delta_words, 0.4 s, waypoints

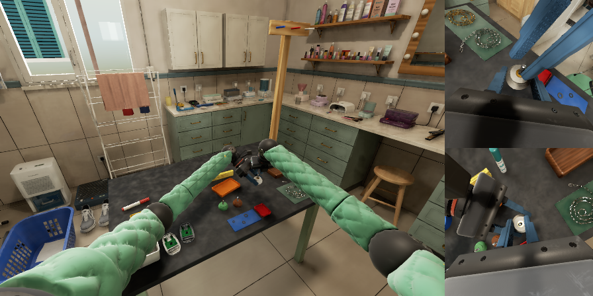R 185 561 828, -6 88 47, 99 0 13, 22. L 186 615 827, 72 57 -39, -48 0 -88, 48. Camera 723, 0 46 89, 100 0 0

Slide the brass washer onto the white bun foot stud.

R down 20 away 1 tipaway 0 L right 0 close 10
